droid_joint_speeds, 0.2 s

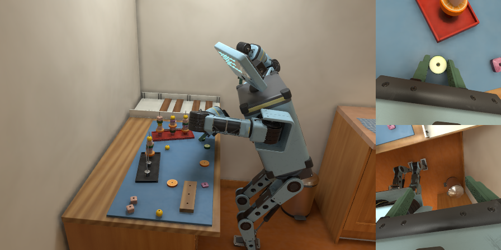R joints 88 119 -9 134 -36 116 -142, 157 -395 1195, 0 0 -100, 1 -100 0, 110. L joints 120 1 -107 122 -132 82 109, 380 -81 908, 56 -22 -80, -36 -93 0, 36. Torso joints 417. Base. Camera 338 1461 1761, 8 -89 -45, -99 -10 2

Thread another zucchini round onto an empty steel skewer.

[-0.01, 0.01, 0.02, 0.01, 0.02, 0.00, 0.01, 0.00, 0.12, 0.11, 0.16, 0.09, 0.17, 0.04, -0.09, 0.70, 0.000, 0.000, 0.000, 0.00]
